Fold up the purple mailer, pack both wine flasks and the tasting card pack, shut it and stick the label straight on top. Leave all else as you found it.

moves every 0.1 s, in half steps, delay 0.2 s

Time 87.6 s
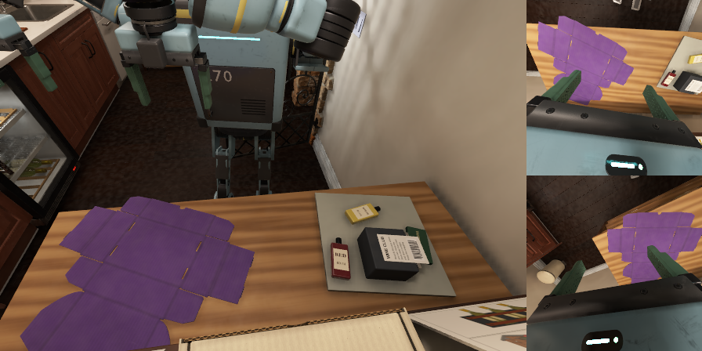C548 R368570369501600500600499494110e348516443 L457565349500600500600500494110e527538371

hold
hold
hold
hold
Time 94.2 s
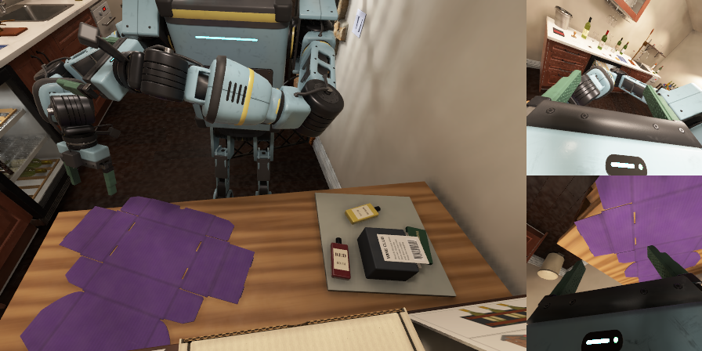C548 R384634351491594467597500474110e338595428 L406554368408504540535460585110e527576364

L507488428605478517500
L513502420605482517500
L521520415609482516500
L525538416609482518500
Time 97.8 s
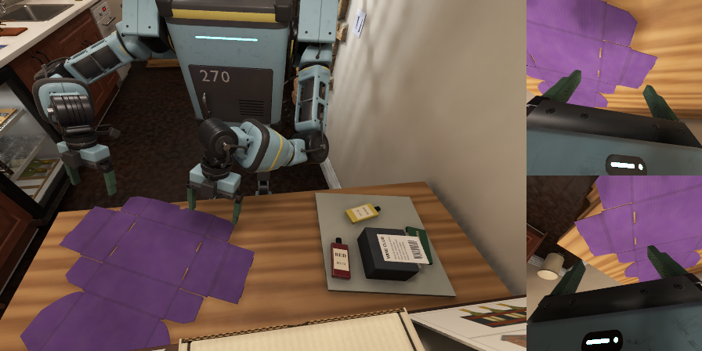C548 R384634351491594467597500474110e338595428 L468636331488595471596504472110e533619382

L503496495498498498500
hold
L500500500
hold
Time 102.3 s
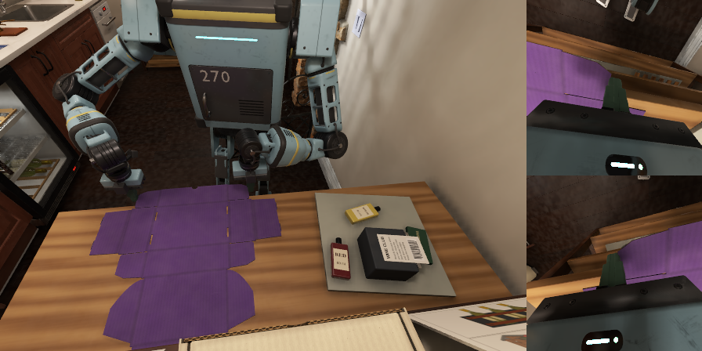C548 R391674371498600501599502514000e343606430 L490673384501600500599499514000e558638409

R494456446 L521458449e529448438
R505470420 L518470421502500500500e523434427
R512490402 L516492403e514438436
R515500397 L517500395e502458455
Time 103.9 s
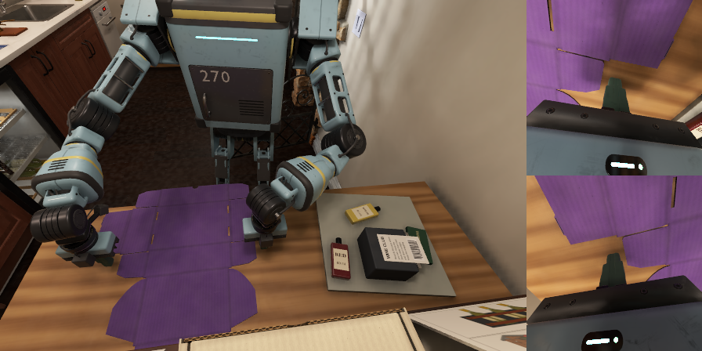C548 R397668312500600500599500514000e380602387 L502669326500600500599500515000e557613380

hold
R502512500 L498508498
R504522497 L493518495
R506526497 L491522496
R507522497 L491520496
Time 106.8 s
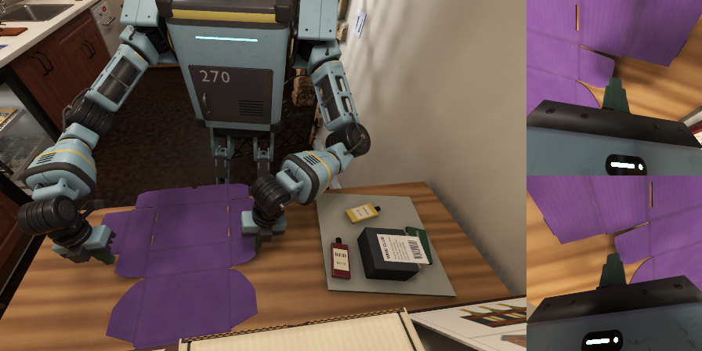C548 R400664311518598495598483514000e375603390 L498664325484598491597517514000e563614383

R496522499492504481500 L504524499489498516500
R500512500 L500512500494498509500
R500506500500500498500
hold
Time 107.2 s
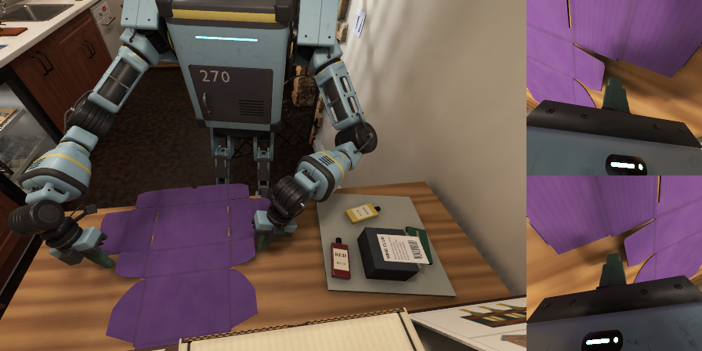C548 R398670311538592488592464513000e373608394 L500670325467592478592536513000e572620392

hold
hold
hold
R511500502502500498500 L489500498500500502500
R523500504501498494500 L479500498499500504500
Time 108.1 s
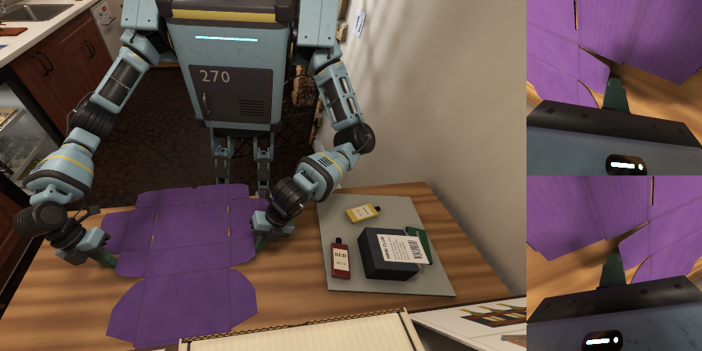C548 R401670311542590489590459514000e374609394 L497670325463590477591540513000e571621393

R533478504 L469476496
R544472506 L456468494
R548470507499500506500 L452466493501500494500
R546474508499500514500 L454472492502500487500
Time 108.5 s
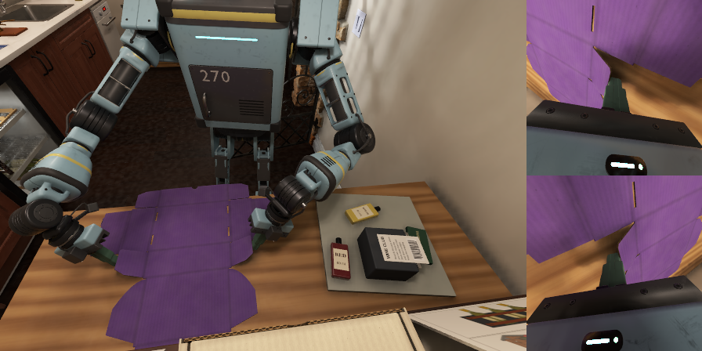C548 R405665312549586490587452513000e373609395 L493666324456587476587548513000e570621393

R550484507499500516500 L450484493503500483500
R554496506499500516500e509498492 L448496492503500483500
R554510506498498513500e515502493 L446508492501500486500
R552520506498498511500 L448518492502500489500
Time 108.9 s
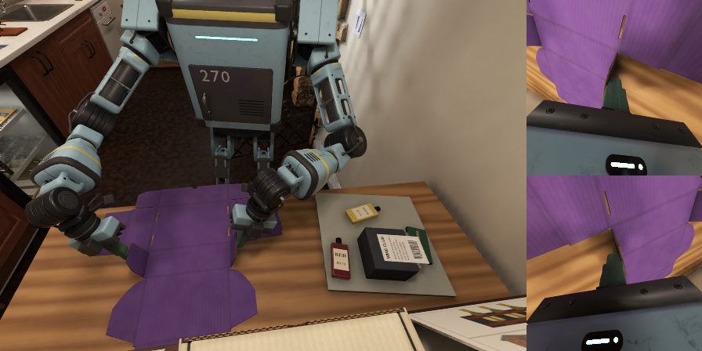C548 R416659314542590489591460513000e373610395 L482660323463590477590540514000e560619386

R546532508500500510500 L454530492502500489500
R538540507501500514500 L462538495504500487500
R525538503503498518500 L473536497505502485500
R513526502503498516500 L486526499505502485500
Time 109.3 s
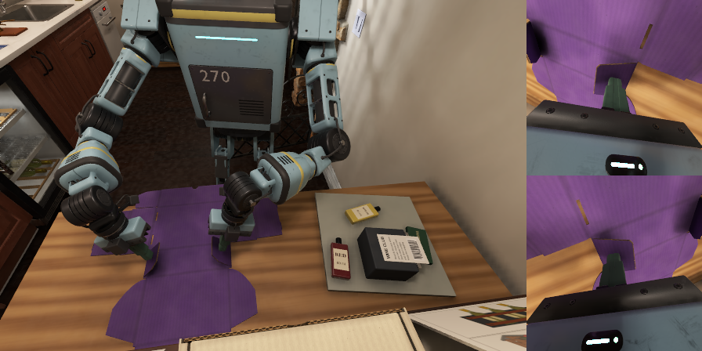C548 R427663315533594488594469514000e378611394 L471664321472594479594531514000e546618381

R500500500499500504500 L500500500501500496500
R488478502497502493500 L513478504495498507500
R471462506493502493500 L529462513491498504500e554500504
R457458512492502501500 L539458523491498496500
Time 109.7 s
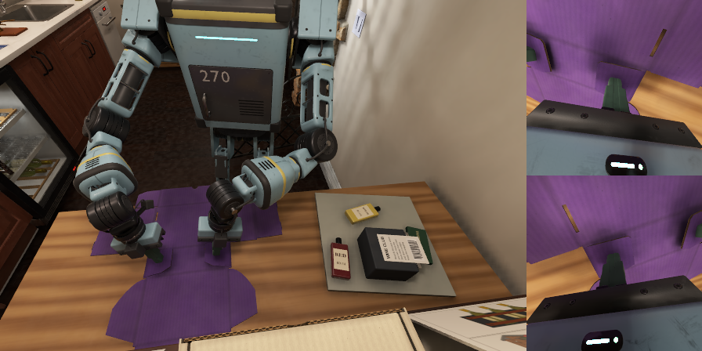C548 R431668316524596489596477515000e382612392 L468668321480596482596523514000e538616379

R447464522494500509500 L543466535496498489500
R445478533495500515500 L542480549501500484500
R454494549497500519500 L530494560503500481500
R469504563497500519500 L511504561505500481540
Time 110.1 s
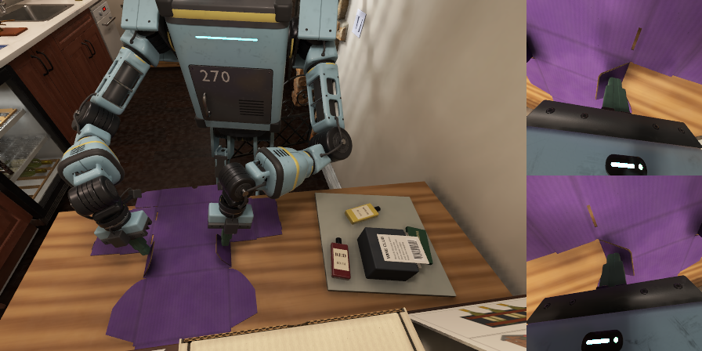C548 R422660318524596483597479514000e372611397 L475660326482596476597522515000e549616381

R484504576497500515500 L479514541513500483540
R494500587498500509500 L450516514521502490540
R497498590499500506500 L439518501523502494540
R499496592499498504500e456494549 L439520499523500494540
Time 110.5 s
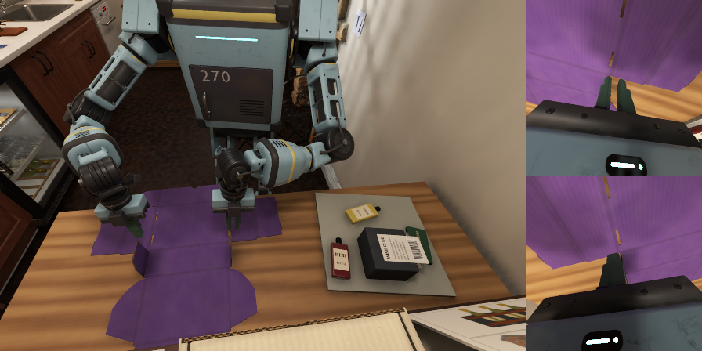C548 R415659332511597480599492515000e362611406 L477661337495598481599508515019e548617381

R501496593497498505500 L441524499517500495540
R501496593497500505500 L445526498512502498538
R499496594499500504500 L457524498
R501498591499500504500 L471518495502500500500
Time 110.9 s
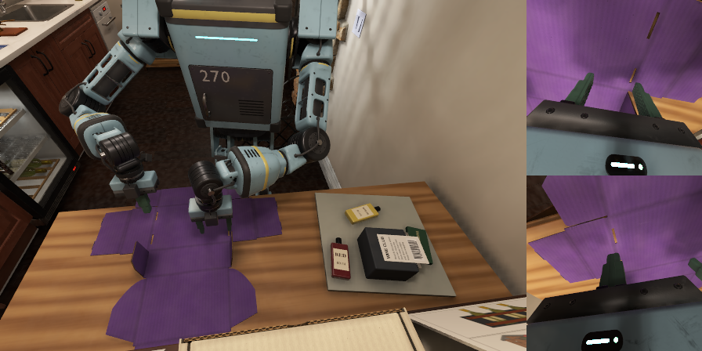C548 R414658352507597477599496515000e352611417 L464665337500600497599501515077e530614379

R509508590497500505500 L487510496
R518518586494500503500
R529532578494500501500 L500500500
R536542571496498499500
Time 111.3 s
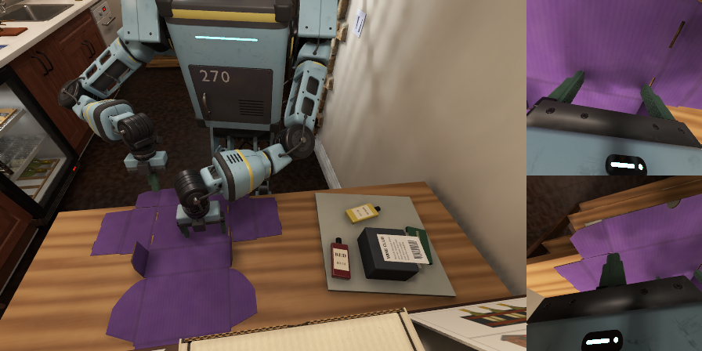C548 R414658373504597474599499515000e346610428 L457669336501600501599499515100e521613379

R533536555496498499500
R523526538
R512514520498500500500
hold
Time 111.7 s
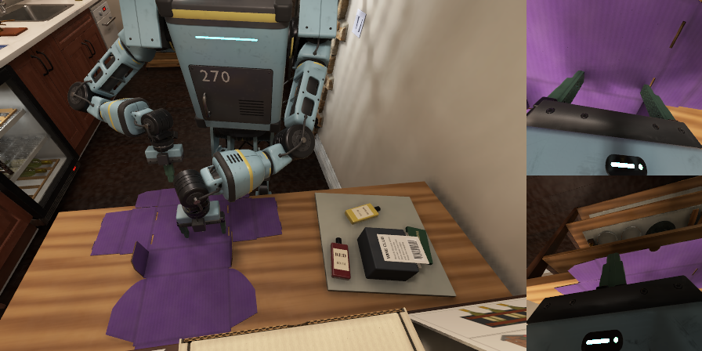C548 R421666388505595470599500515000e347615436 L457669336500600500599500515100e521613379

hold
hold
hold
R499514492494500499500 L496502501
R497528484487500498500 L492504500
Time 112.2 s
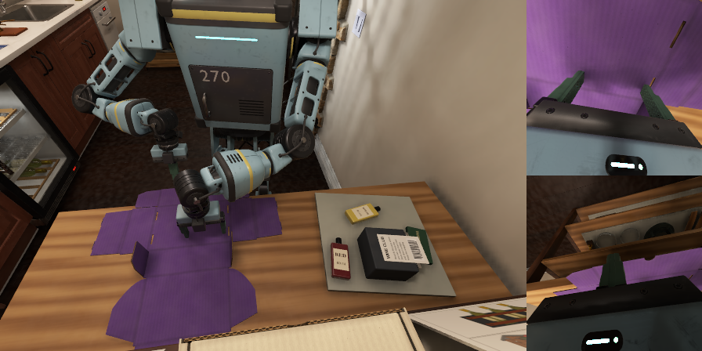C548 R423667390505595469599500515000e348617437 L457669336500600500599500515100e521613379

R498540480481500497500e497502517 L492510501
R497546474477500496500 L496516501
R498542476479500498500 L500520500
R499530484486498499500 L500516500
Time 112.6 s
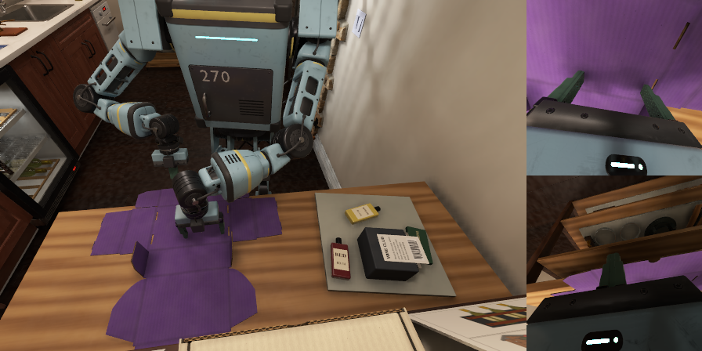C548 R422673387506592461599500515000e348618440 L456670336500600500599500515100e519613380

R500516492492498500500 L502516500
hold
hold
hold
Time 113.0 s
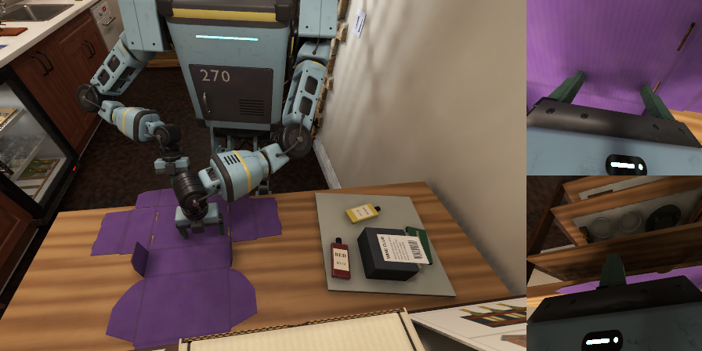C548 R422679384507587451599501515000e348619443 L456672336500600500599500515100e519613380

hold
hold
R499498494
hold
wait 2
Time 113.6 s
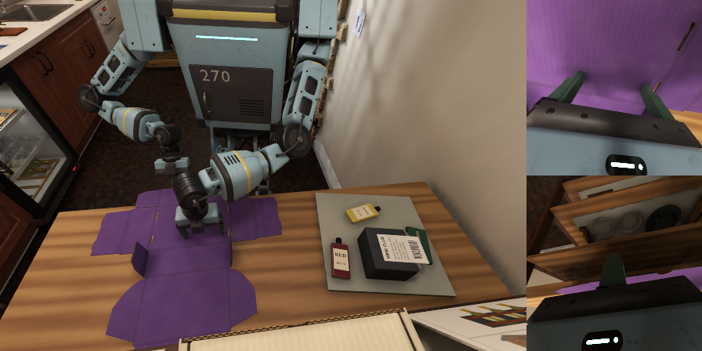C548 R422679384507587451599500515000e348619443 L456672336500600500599500515100e519613380

R500498492500502498500 L502518500
R502496487 L502522500
R502488487500500500500
R500478490
R500464490
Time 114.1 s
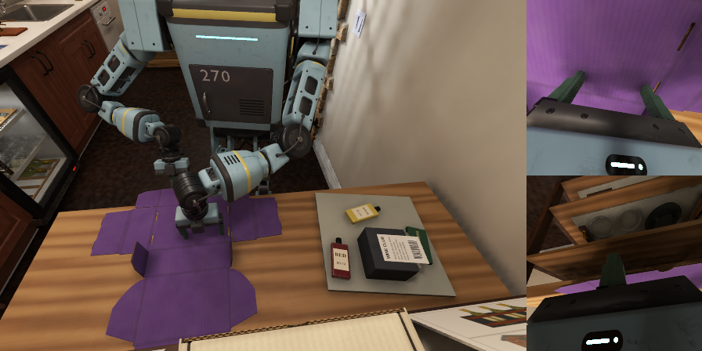C548 R423679382507587451599500514000e348619442 L456672336500600500599500515100e519613380

R501454486
R502446477
R505442471
R507446460500500500500
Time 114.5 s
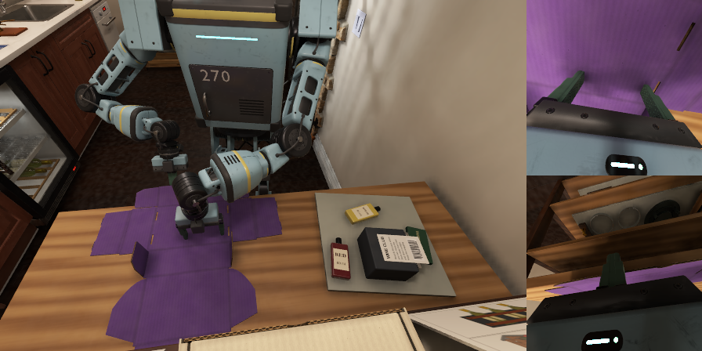C548 R423672381507587451599500514000e348618440 L456672336500600500599500515100e519613380

R507452452504500499500e510492453
R506462448508500500500e514494446
R506474448513500502500e520498445
R506484448514500501500
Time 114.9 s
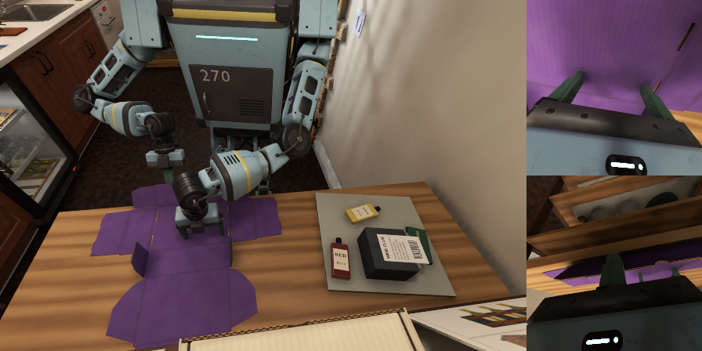C548 R424661374507588452599500515000e349616433 L456672336500600500599500515100e518613380

R506492446514502501500
R506502448516502501500
R506510448517500503500
R505520452517500503500
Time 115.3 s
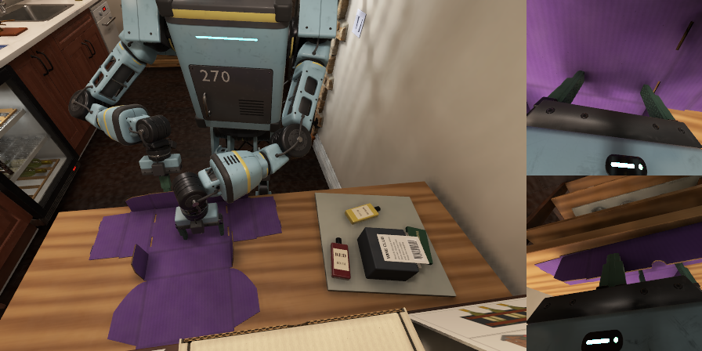C548 R425658365506592462599500514000e354616422 L456672336500600500599500515100e518613380

R506526456516500501500
R504532465516500501500
R501534471515500503500
R500538476513502502500
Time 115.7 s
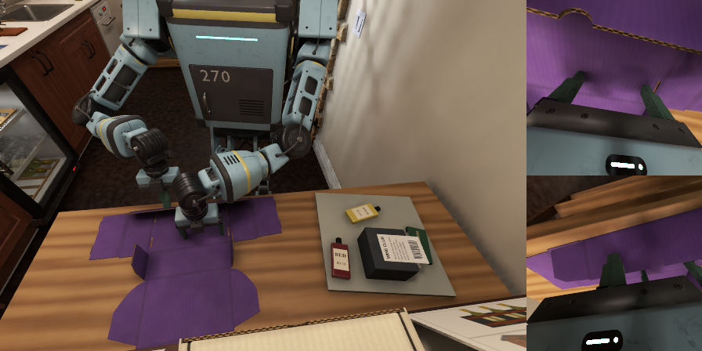C548 R427661355504597475599500515000e361617413 L456672336500600500599500515100e518613380

R500546476511502502500
R498548480
R497550484504500501500
hold
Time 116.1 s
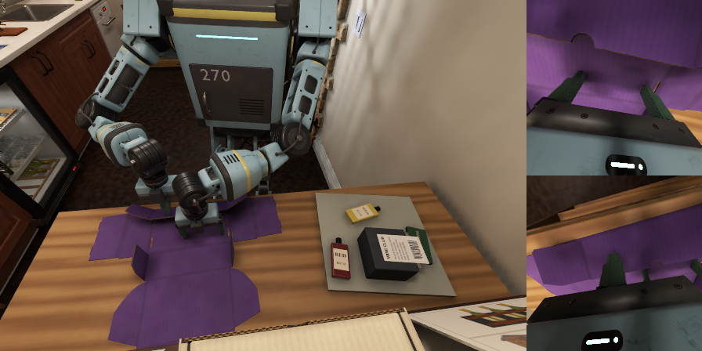C548 R427664352502599485599500515000e365617409 L456672336500600499599500515100e518613380

R496542491 L502522502
R496516501496500501500
R496490511490500500500
R493470530481500497500
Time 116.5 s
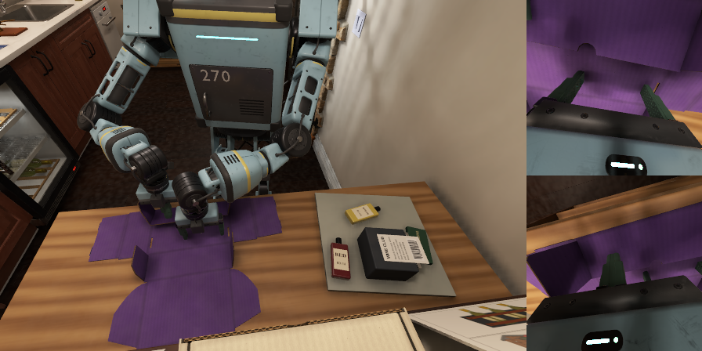C548 R428667351502599486599500515000e366618409 L456672336500600499599500515100e518613380

R491458549475500497500
R484468564479500498500e447484555
R474488568490500500500e447480555
R457512565510500500500
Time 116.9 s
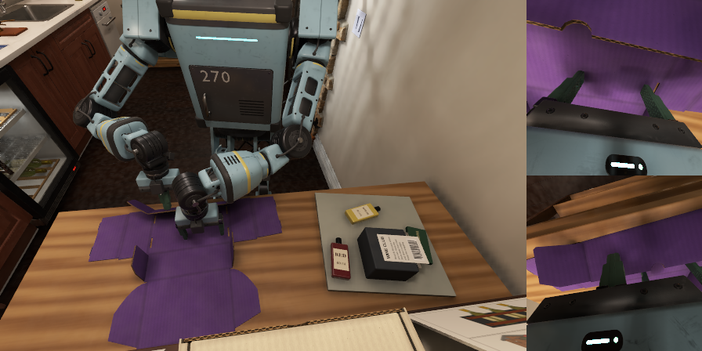C548 R426660357504596472599500515000e359618415 L456672336500600500599500515100e519614380

R442528562527500503500
R434536549529500505500
R434540537525500503500
R446534524519500503500
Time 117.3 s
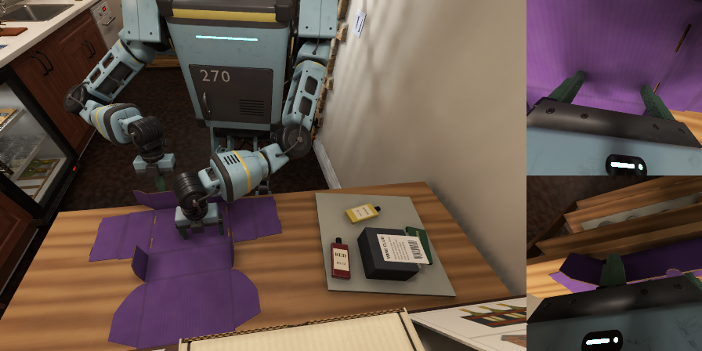C548 R417661372504597476599500515000e349613426 L456672336500600500599500515100e519613380

R460526516514500501500
R479514508
R492506501
hold
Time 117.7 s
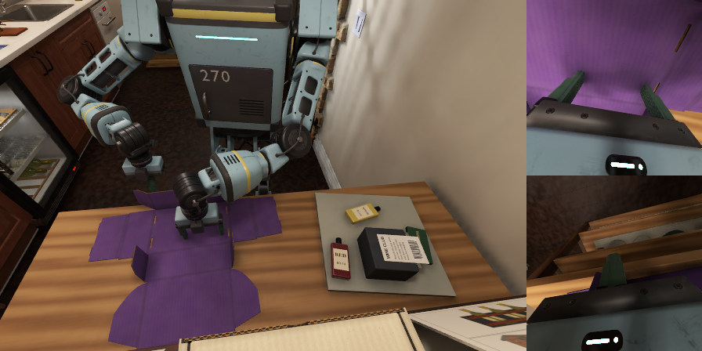C548 R406669378502600490599500515000e343608432 L456672336500600500599500515100e519613380

hold
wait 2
R502504498
hold
hold
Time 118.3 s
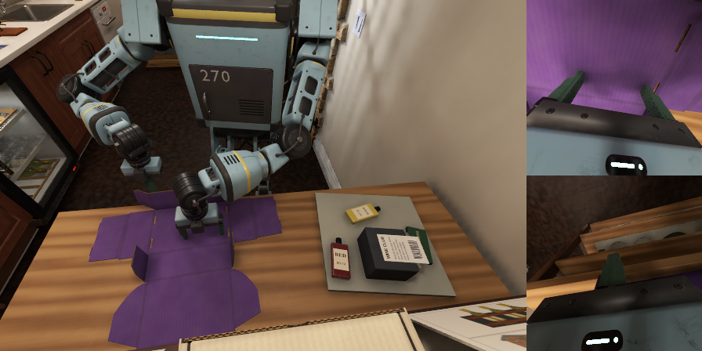C548 R405669378501600491599500515000e343608432 L456672336500600500599500515100e518613380

hold
R491502483504500501500 L502524502
R482502467506498501500
R472500450510496500500
R468500439512496500500
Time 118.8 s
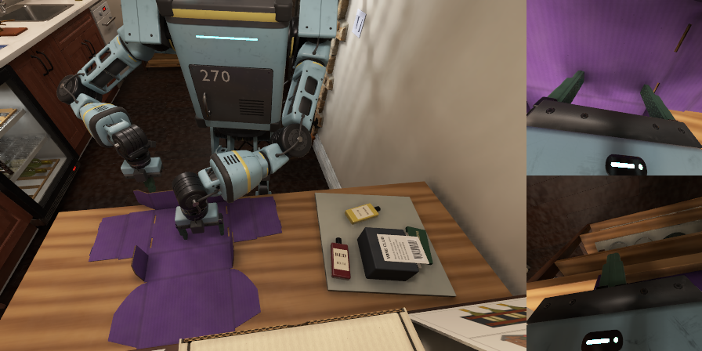C548 R404670377501600492599500515000e344608431 L456672336500600500599500515100e518613380

R471500430508498500500
R476502427504498499500
R490502425503498495500
R504500426502500489500
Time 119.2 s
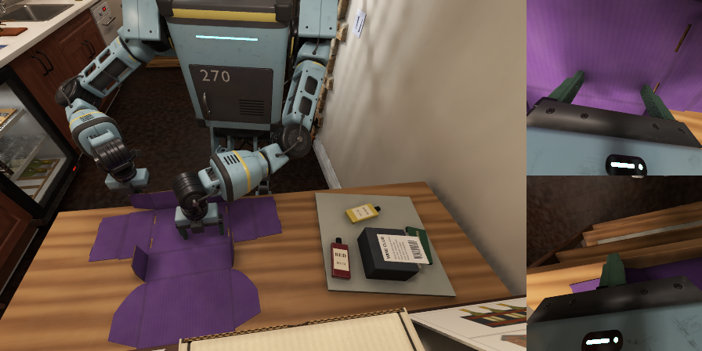C548 R398669365500600499598500518000e347608424 L456672336500600500599500515100e518613380

R526500430502502487500
R543502439502500489500
R559504456501500494500e542508455
R568504473499500496500
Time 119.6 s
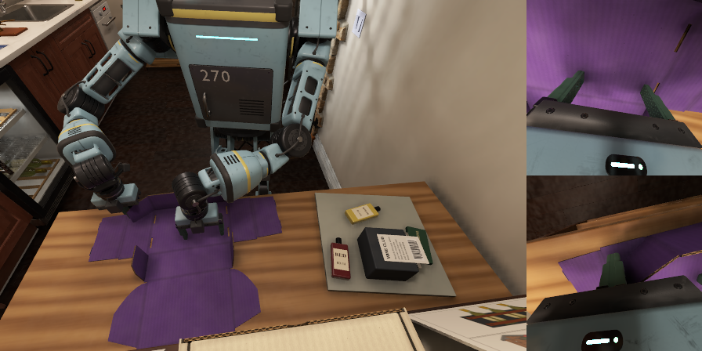C548 R399669349507600502598493518000e354610414 L456672336500600500599500515100e518613380

R572502493
R570502513500500502500
R561504533500500508500
R551504543497500515500
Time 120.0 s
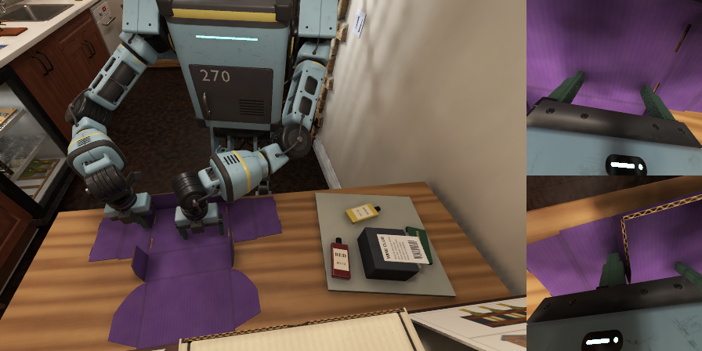C548 R414669344510599502598489519000e363613406 L456672336500600500599500515100e518613380

R532504543499500514500
R518502533500500510500
R507502517
R500502502
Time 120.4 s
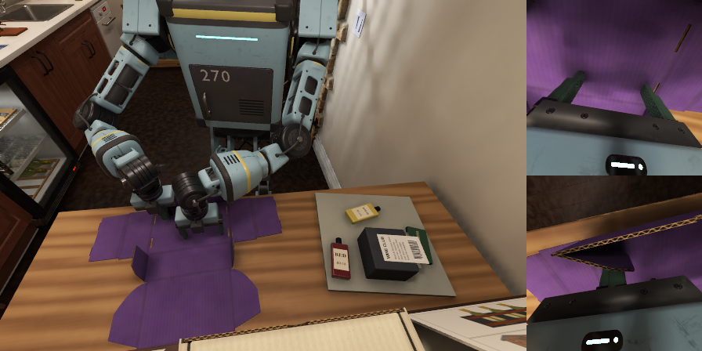C548 R425669352502600500598498518000e367616406 L456672336500600500599500515100e518613380

R493502485501500496500
R484502470500500492500
R472502460502500489500
R463500454502500487500 L504520501
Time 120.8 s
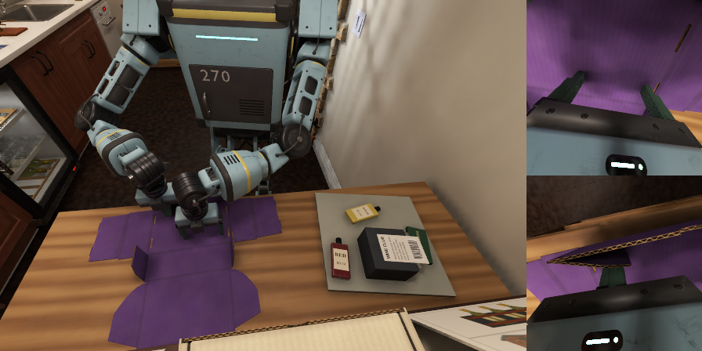C548 R425669353501600500598499518000e367616406 L456672336500600500599500515100e518613380

R456500451502500489500 L515496503500496500500e526502495
R457500453 L528464509500492500460
R474496448498500509500 L526426520500494502460
R496494444495500519540 L517408537500500502460
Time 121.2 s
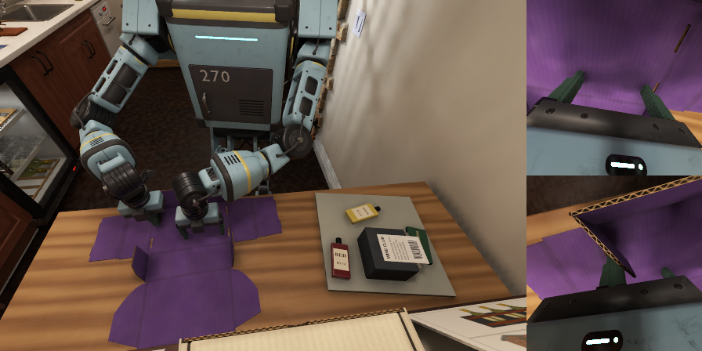C548 R418670344509600502598491519000e365614405 L457672337501600500599499516100e520613379

R519498458499500514540 L515410548500500500460e531488490
R531500472499500506540 L514416554500500498460e535472479
R537502481498500502540 L516438572500500498460e542466476
R540504486500500500540 L517466590498500498461e547468479
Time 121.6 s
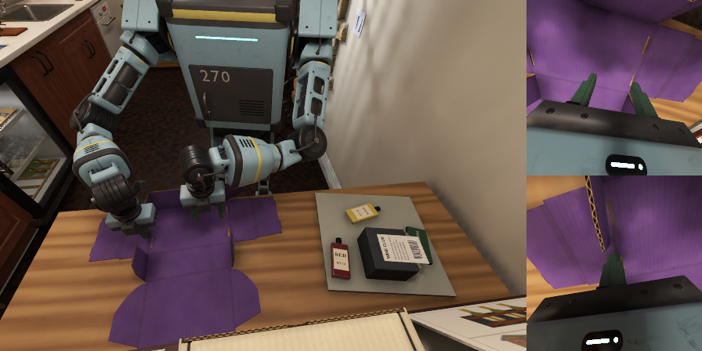C548 R416668333501600501598499519000e372611398 L461653344500600499598501519053e530612377

R543502490500500500540 L519484600496500499500e543468482
R544504496500500500540 L520496606496500499500e536464483
R543506502500500500540 L520504606498500498500e523460483
R540506507500500500540 L517510603498500498500e509462484
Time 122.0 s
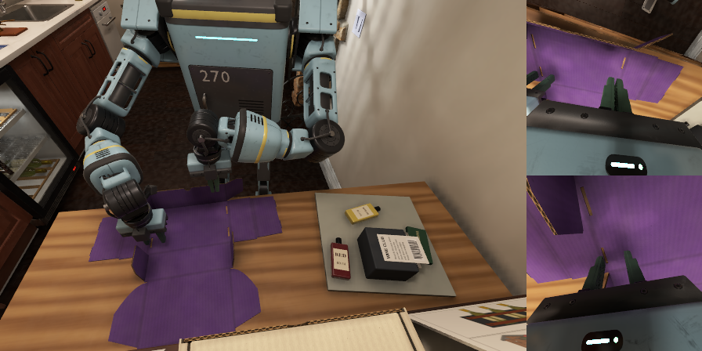C548 R425668329500600500598500519042e379611393 L465643362500600495598501519000e539605372

R532506508500500500529 L516536586498500498500e502494498
R523506506 L513564567e500528512
R513506502 L505588538500500500500
R504508501 L500598512
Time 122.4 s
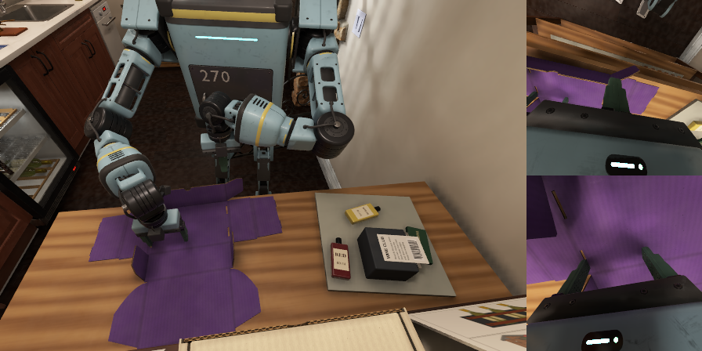C548 R433669330500600500598500519099e384612391 L469647383501600492598500519000e542599370

R500512500 L498584502
R500518500 L500558502
R500520500 L500532500
R498522502
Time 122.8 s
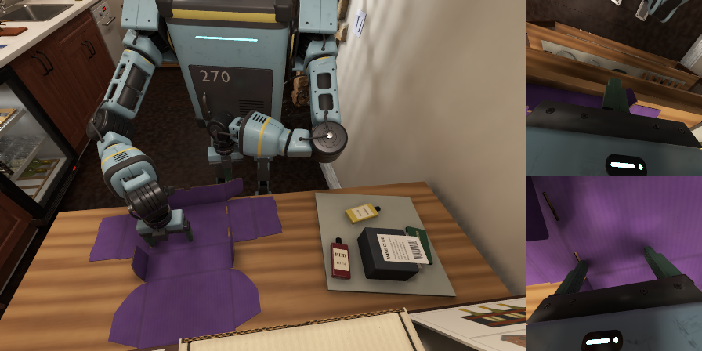C548 R435670331500600500598500519100e386613391 L470666388502600491598500519000e543608374

R498524502
L500500498
hold
hold
hold
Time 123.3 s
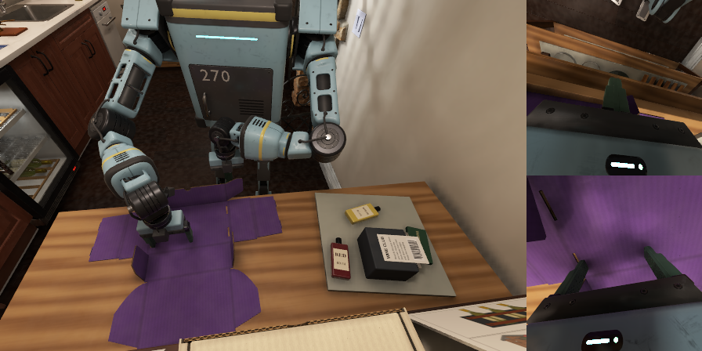C548 R435671331501600499598499519099e386613392 L470670388502600492598500519000e543610376

hold
L499498494
L499498492
hold
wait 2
